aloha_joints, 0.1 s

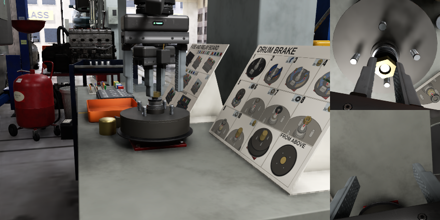R joints 119 41 -126 127 -64 8 82, 430 -288 197, 0 0 -100, -100 1 0, 80. L joints 100 -2 -111 88 -69 11 117, 502 -2 141, 0 0 -100, 89 45 0, 26. Torso joints 781. Camera 290 -846 274, 27 94 -21, 96 -27 0
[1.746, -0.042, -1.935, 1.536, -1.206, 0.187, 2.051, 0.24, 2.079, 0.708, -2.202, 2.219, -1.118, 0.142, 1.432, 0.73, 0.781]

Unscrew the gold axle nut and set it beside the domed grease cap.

[1.733, -0.036, -1.904, 1.527, -1.239, 0.177, 2.385, 0.00, 2.078, 0.708, -2.202, 2.218, -1.118, 0.142, 1.432, 0.73, 0.781]
